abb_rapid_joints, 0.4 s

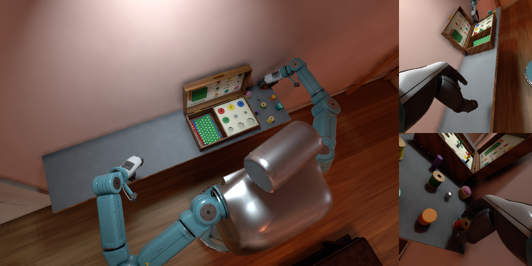R joints 72 54 -60 55 109 -73 -86, 581 -414 29, 13 -4 -99, 28 96 0, 36, tips 15 21 124, 21 72 125, 4 72 125. L joints 114 111 -89 123 113 -72 -34, 337 420 183, 0 1 -100, -70 72 0, 30, tips 15 -16 124, 15 -78 125, 6 -43 74. Torso joints 252. Base. Camera 69 347 1136, 32 -23 -92, -40 -91 9
T_ROB_R: MoveAbsJ [72.4,53.8,-60.1,54.8,108.6,-72.6,-85.6], vmax, fine, tool0;
T_ROB_R: g_MoveTo 36.4;
T_ROB_R: Set_thumb [15.1,20.7,124.4];
T_ROB_R: Set_index [21.2,72.3,125.4];
T_ROB_R: Set_middle [4.0,72.0,125.3];
T_ROB_L: MoveAbsJ [113.5,110.9,-89.5,122.7,113.2,-72.5,-34.4], vmax, fine, tool0;
T_ROB_L: g_MoveTo 30.2;
T_ROB_L: Set_thumb [14.9,-15.6,124.2];
T_ROB_L: Set_index [15.2,-78.2,125.3];
T_ROB_L: Set_middle [6.0,-43.4,74.5];
Set_torso [251.7];
Set_base [0.0,0.0,0.0];

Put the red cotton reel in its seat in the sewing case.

T_ROB_R: g_MoveTo 10.1;
T_ROB_R: Set_thumb [15.2,28.5,124.4];
T_ROB_R: Set_index [21.3,64.0,125.1];
T_ROB_R: Set_middle [4.0,64.9,125.4];
T_ROB_L: g_MoveTo 29.9;
T_ROB_L: Set_thumb [15.0,-15.7,124.2];
T_ROB_L: Set_index [15.3,-78.2,125.3];
T_ROB_L: Set_middle [5.7,-43.6,74.3];
